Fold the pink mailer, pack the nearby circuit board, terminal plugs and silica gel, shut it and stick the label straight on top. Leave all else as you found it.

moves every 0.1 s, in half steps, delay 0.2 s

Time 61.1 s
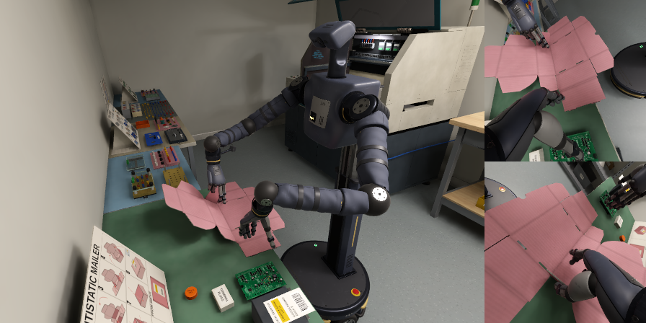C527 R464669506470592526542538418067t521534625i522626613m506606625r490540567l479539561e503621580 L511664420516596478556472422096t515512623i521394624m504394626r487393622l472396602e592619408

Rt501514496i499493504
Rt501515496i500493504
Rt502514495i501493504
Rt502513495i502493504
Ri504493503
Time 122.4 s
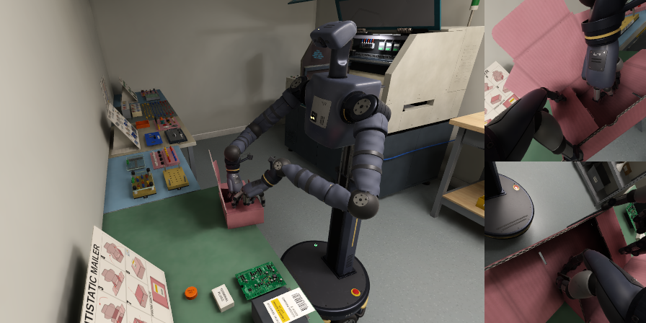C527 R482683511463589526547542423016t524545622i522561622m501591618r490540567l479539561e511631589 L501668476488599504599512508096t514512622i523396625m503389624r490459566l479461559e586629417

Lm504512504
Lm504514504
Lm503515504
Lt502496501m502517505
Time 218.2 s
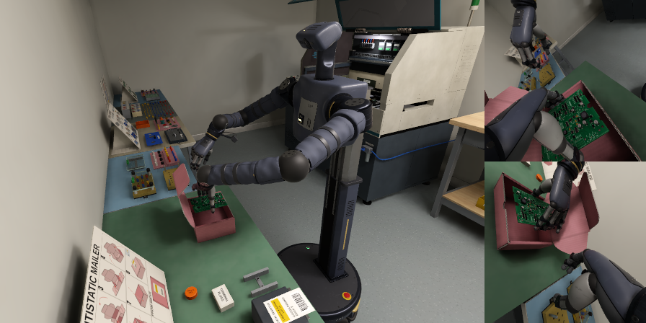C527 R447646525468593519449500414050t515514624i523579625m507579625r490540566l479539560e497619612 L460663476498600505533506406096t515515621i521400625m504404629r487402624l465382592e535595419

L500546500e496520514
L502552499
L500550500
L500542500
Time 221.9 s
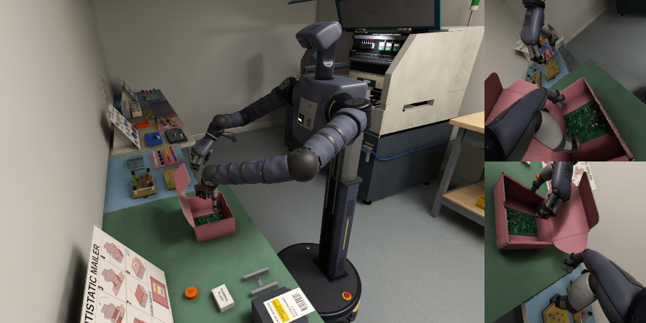C527 R446646526468593519449500414050t515514624i523579625m507579625r490540566l479539560e498619612 L464658466497600504547505412076t515498624i524407625m506407625r490459566l479461559e543589409

L532492424502462499500e562464453
L533492426502462499500e561470460
L533492426499464498500
L533492426499464498500
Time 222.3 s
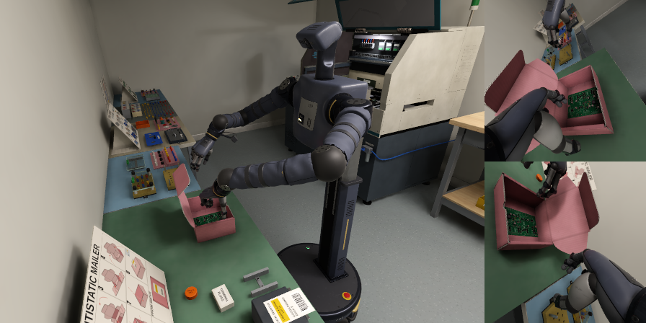C527 R447646525468593519449500414050t515514624i523579625m507579625r490540566l479539560e498619612 L472657449496600504571506430079t515500624i524406626m506406625r490460566l479461559e557582398

L533492426500462500500
L527494428500462500500
L522498432500462500500e541476483
L515502434499462498500e534482487
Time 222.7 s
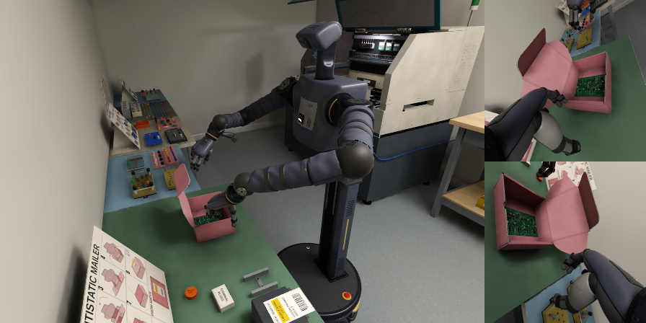C527 R447646525468593519449500414050t515514624i523579625m507579625r490540566l479539560e498618612 L479655433495600503588506452079t515500624i524406626m506406625r490460566l479461559e570578392

L511504438499462498500e529494491
L510508438500462500500e527500491
L507508437498462501500
L507506437498462501500
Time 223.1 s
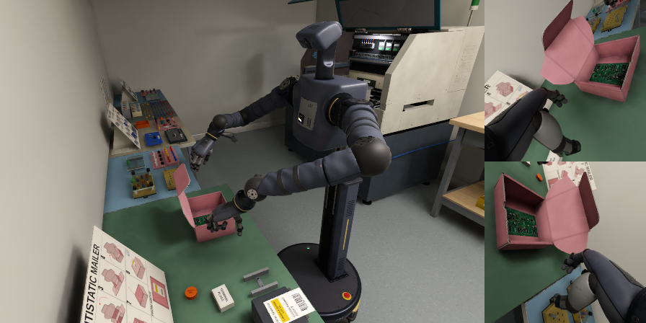C527 R447646526468593519449500414050t515514624i523579625m507579625r490540566l479539560e498619612 L482656419495600502598505479079t515500624i524406626m506406625r490460566l479461559e577576390

L508506439500462500500
L510508438500462500500
L507506437500462500500
L508506439500462500500
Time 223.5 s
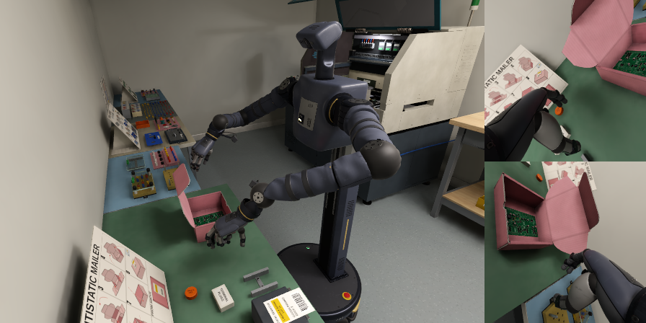C527 R447646525468593519449500414050t515514624i523579625m507579625r490540566l479539560e498618612 L483657405494600500600506508079t515500624i524406626m506406625r490460566l479461559e581578389

L508508439500462500500
L504514440500466500500
L497524446499470498500e484508503
L484540457499480498500e465512507
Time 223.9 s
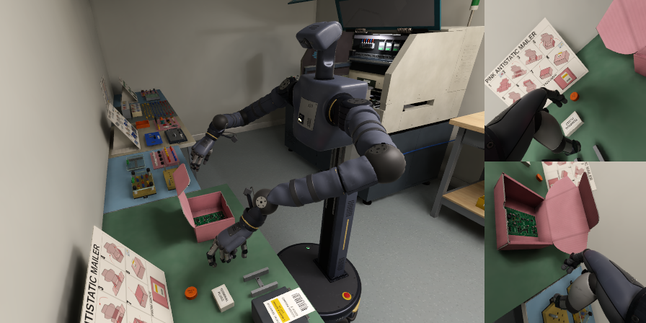C527 R447646525468593519449500414050t515514624i523579625m507579625r490540566l479539560e498618612 L485660391495600499593505535079t515500624i524406626m506406625r490460566l479461559e583580389

L473554469498488501500
L474550479
L479536488
L490518495
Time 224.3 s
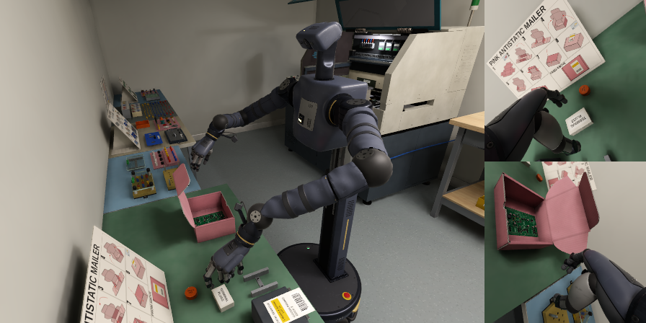C527 R446646525468593519449500414050t515514624i523579625m507579625r490540566l479539560e497619612 L480670384496600498589505545079t515500624i524406626m506406625r490460566l479461559e575585391

hold
hold
hold
L500510500t500495500i500503500m500504500
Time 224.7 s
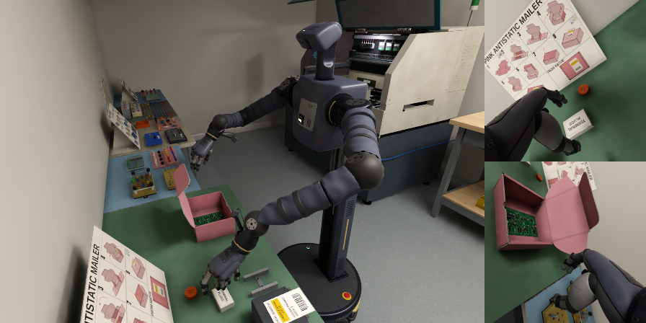C527 R447646525467593519449500414050t515514624i523579625m507579625r490540566l479539560e497619612 L479672383495600497589505545079t515500624i524406626m506406625r490460566l479461559e573586392

L500524500i500504500m500505500
L500538500t500495500i500504500m500505500
L499546503t500495500i500504500m500505500
L500544500500498500500t500495500i500504500m500505500
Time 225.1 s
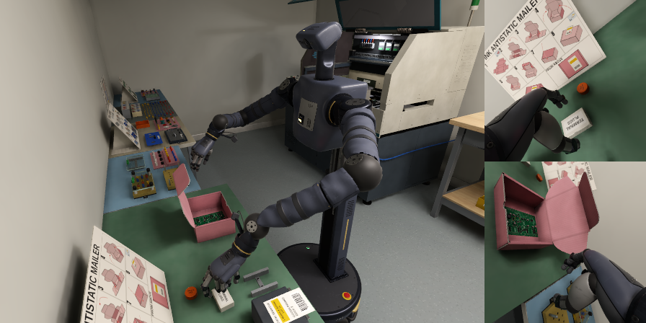C527 R447646525468593519449500414050t515514624i523579625m507579625r490540566l479539560e497619612 L479677383495600497589505545070t515496624i524410626m506411625r490460566l479461559e572589392

L500534500t500495500i500504500m500505500
L500520500t500495500i500504500m500505500
L500510500t500495500i500504500m500505500
Lt500496500i500505500m500505500
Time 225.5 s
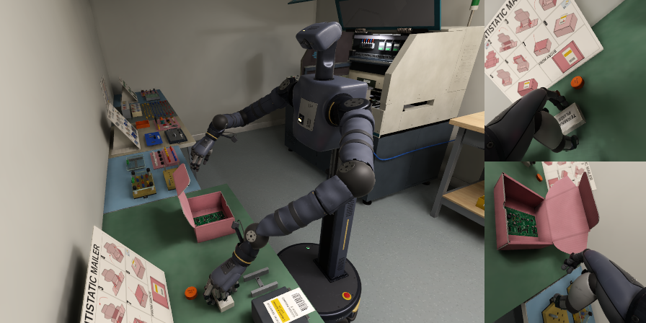C527 R446646525468593519449500414050t515514624i523579625m507579625r490540566l479539560e497619612 L479685383496600497589505546059t515490624i523415626m506417625r490460566l479461559e570593394

Lt500496500i500505500m500505500
Lt500496500i500505500m500505500
Lt500496500i500505500m500505500
Lt500496500i500505500m500505500
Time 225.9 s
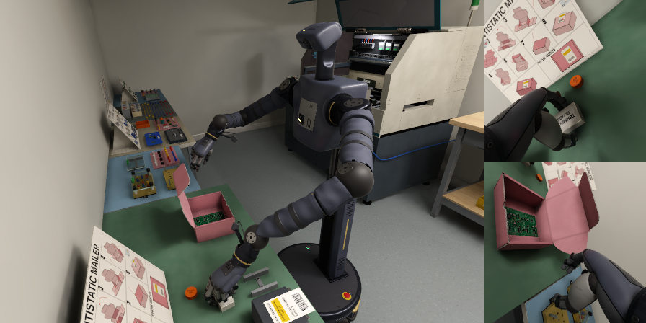C527 R447646525468593519449500414050t515514624i523579625m507579625r490540566l479539560e497619612 L479685383495600497589505546048t515485624i523421626m506423625r490460566l479461559e570593394

Lt500496500i500505500m500505500
Lt500501500i500505500m501500500
Li500506500m500499500
Lt500496499i500501499m500502499r500500499
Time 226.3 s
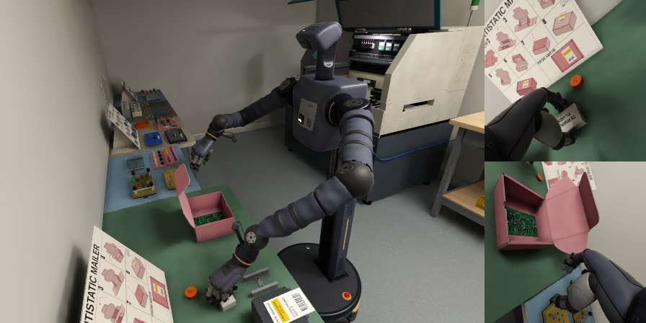C527 R447646525468593519449500414050t515514624i523579625m507579625r490540566l479539560e497619612 L479685383495600497589505546042t515483624i524426626m506427626r490460566l479461559e570593394

Lt501489499i500502499m500505499r500500498l500499498
Lt501485498i500503499m500507499r500500497l501500497
L500494500t501487498i499505499m500505499r500500497l501500497
L500482500i499506499m500507498r500500497l501499497e501484497
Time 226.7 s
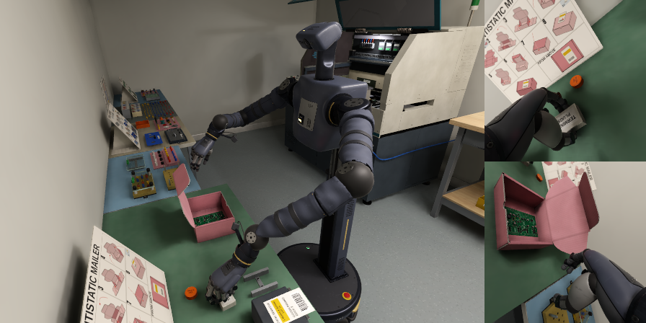C527 R447646525468593519449500414050t515514624i523579625m507579625r490540566l479539560e497619612 L479685383495600497589505546040t515482624i524427625m506427625r490460564l479461558e570593394

L503466501r500500497l500500498
L510446505r500500497l500500498
L520430508r500500497l500500498
L529418518
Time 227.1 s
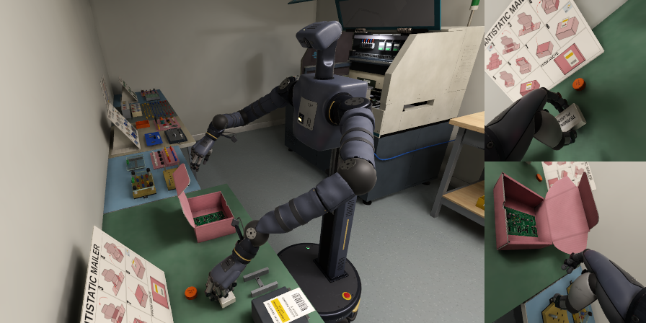C527 R446646525468593519449500414050t515514624i523579625m507579625r490540566l479539560e498618612 L479678384495600497589505546039t515481624i524427625m507427625r490460561l479461555e572589393

L537418530r500499497l500499498
L527436552502502499500e539470490
L511454572502504499500e511482496
L493472590499506498500r499499499l500499499e486494502
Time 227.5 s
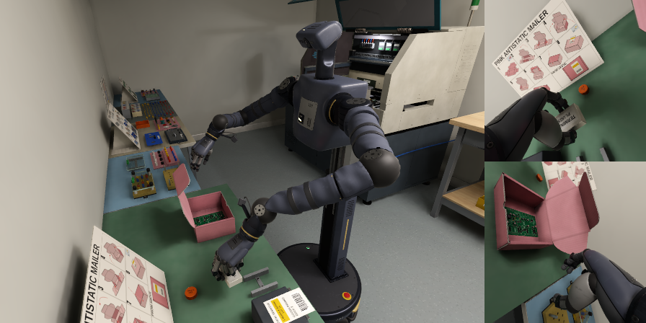C527 R447646525467593519449500414050t515514624i523579625m507579625r490540566l479539560e498618612 L486661390495600498589506546039t515481624i523427625m507427625r491459558l479460552e583582389

L484484602499506498500e465500507
L479490605500506500500e451502511
L481490605500506500500r500499499e451502511
L481488605502506499500e444502516
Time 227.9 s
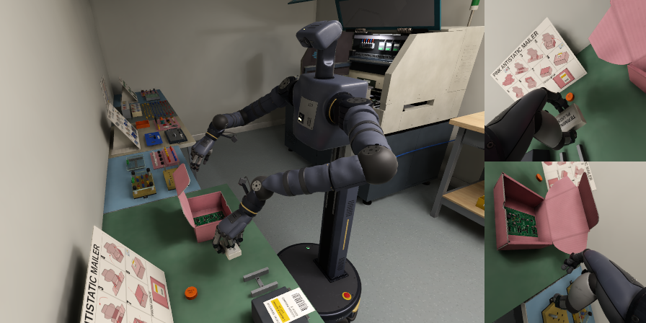C527 R446646525468593519449500414050t515514624i523579625m507579625r490540566l479539560e498618612 L483657412495600497591506542039t515481624i523427625m507427625r490459557l478459551e577581390

L479492604502506499500e438508522
L470496602500506500500e429510529
L463504602500506500500e420510538
L458508599
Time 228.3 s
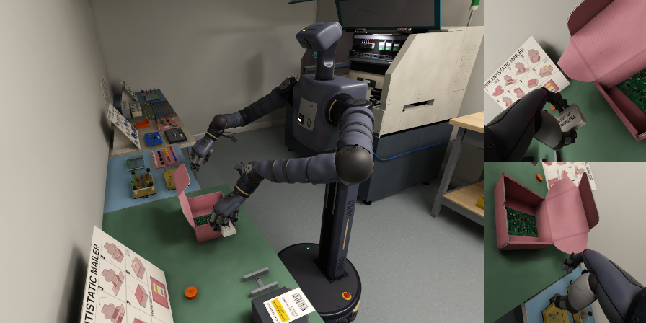C527 R447645525467593519449500414050t515514624i523579625m507579625r490540566l479539560e497618612 L478655434495600498592505538039t515481624i523427625m507427625r490458556l478459551e563582395

L456510598500504500500
L458512598e422520559
L458510598500504500500e424512564
L458510598e430514569
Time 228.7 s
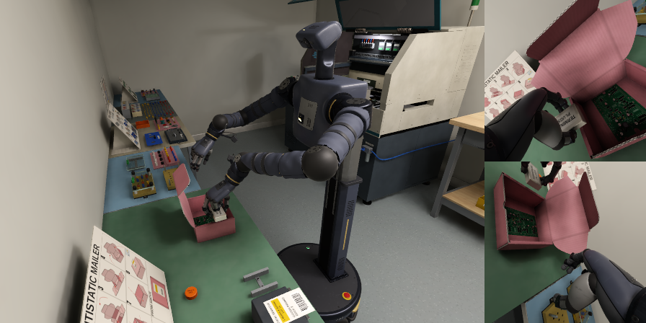C527 R447646525468593519449500414050t515514624i523579625m507579625r490540566l479539560e498618612 L469657456495600498593505535039t515481624i523427625m507427625r490458556l478459551e545586407

L460516593500502500500e439520570
L466532582501502502500e451532568
L473548565501502502500e465536560
L486562540e481540544
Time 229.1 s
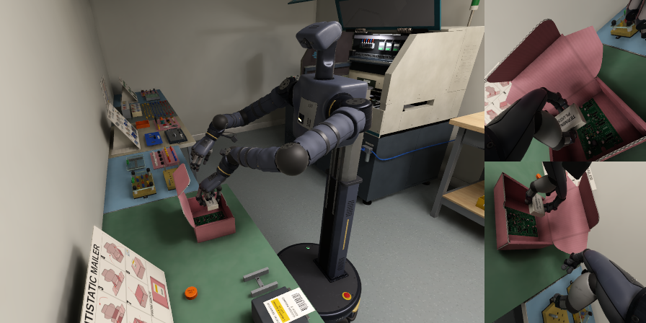C527 R446646526468593519449500414050t515514624i523579625m507579625r490540566l479539560e498618612 L460662476495600498594505533039t515481624i523427625m507427625r490458556l478459551e531591422

L493566519e493540530
L498558507e498534520
L501546502e502526512
L502536499
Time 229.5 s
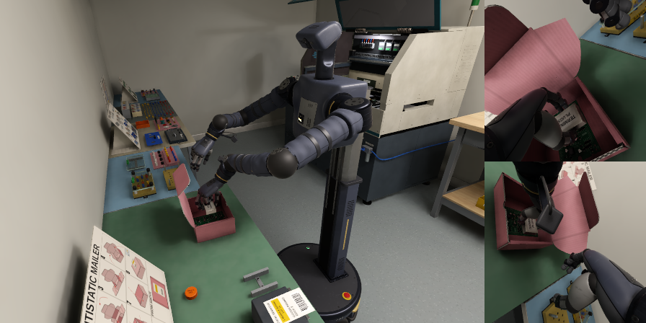C527 R447646525468593519449500414050t515514624i523579625m507579625r490540566l479539560e498619612 L458675482495600498594505533039t515481624i524427625m507427625r490458556l478459551e528599430

L502528499
L500518500
L500512500
hold
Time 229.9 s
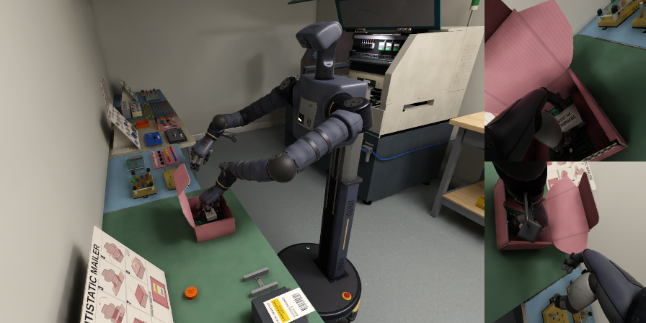C527 R447646525468593519449500414050t515514624i523579625m507579625r490540566l479539560e498618612 L458682482495600498594505533039t515481624i524427625m507427625r490458556l478459551e529603431

hold
hold
Lt500494499i500503499m500503499
Lt500501500i500501500m500501500
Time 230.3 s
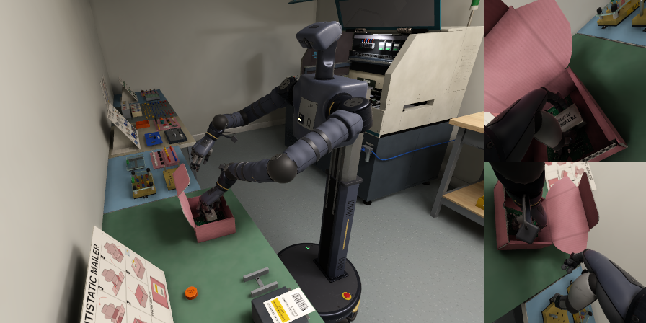C527 R447646526468593519449500414050t515514624i523579625m507579625r490540566l479539560e498618612 L458682482495600498594505533039t515481624i524427625m507428625r490458556l478459551e529603432

Lt500501500i500498500m500499500
Lt500502500i500497500m500497500
Lt500503500i500496500m500496500
Lt500508500i500492500m500491500r500501502l500501502
Lt500513500i500486500m500485500r500503503l501503503
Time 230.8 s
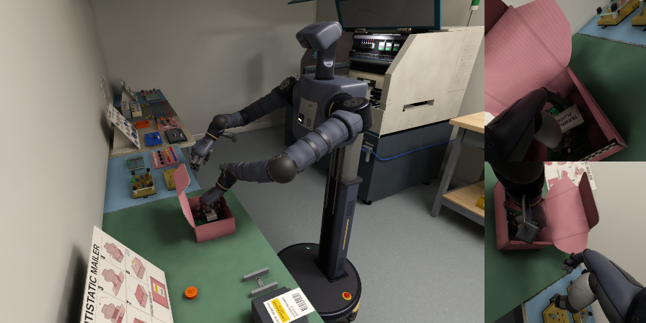C527 R447646526468593519449500414050t515514624i523579625m507579625r490540566l479539560e498618612 L458682482495600498594505533044t515484624i524424625m507425625r490458556l478459551e529603432

Li500488500r500501506l500502505
Lr500501504
Lr500501503l500500502
Li500499500r500500502l501500502
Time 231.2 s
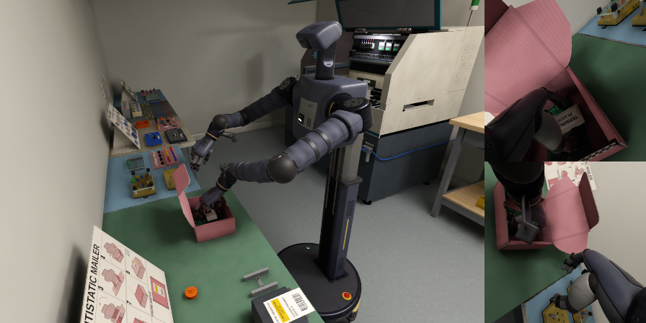C527 R447646525468593519449500414050t515514624i523579625m507579625r490540566l479539560e498618612 L458682482495600498594505533070t515496624i524411625m507411625r490460561l478461555e529603432

Lr500500502
Lr500500502l501500502
Lr500500502l500500502
L500490500
L500474500r500499501
L501452497
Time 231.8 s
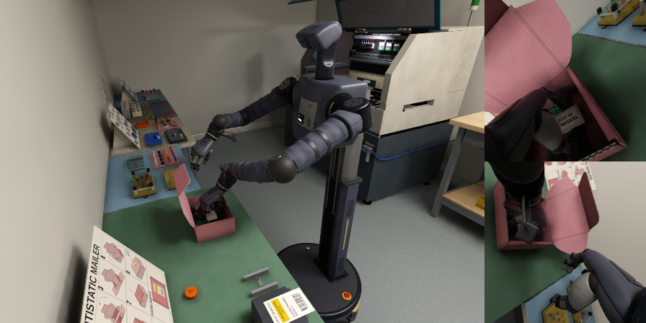C527 R447646525468593519449500414050t515514624i523579625m507579625r490540566l479539560e498618612 L458682482495600498594505533073t515497624i524409625m507410625r490460565l479461559e529603431

L501428496e496456480
L506418487e500446473
L512422473e512450460
L521438449499502498500e527458447
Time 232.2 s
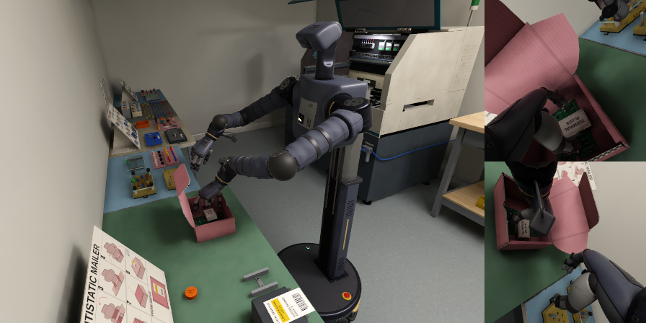C527 R447646525468593519449500414050t515514624i523579625m507579625r490540566l479539560e497619612 L458670482494600498594506533073t515497624i524409625m507410625r490460566l478461559e529595427

L531460425499504498500e546470433
L540480409500504500500e560476426
L544488402500506500500e572478424
L543490400e580482428
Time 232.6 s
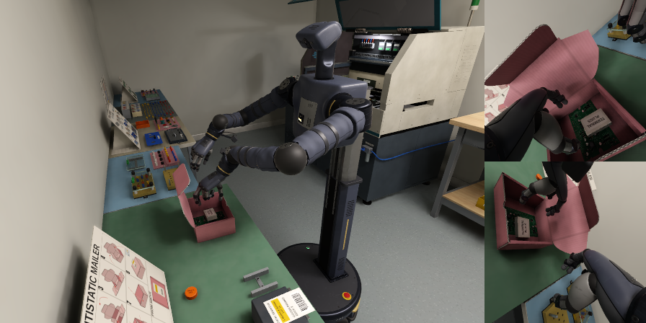C527 R446646526468593519449500414050t515514624i523579625m507579625r490540566l479539560e498618612 L463658469495600498595505531073t515497624i524409625m507410625r490460566l478461559e538587413

L543490400502504499500e584482435
L542492401502504499500e583476444
L539492399500504500500
L524494400500506500500
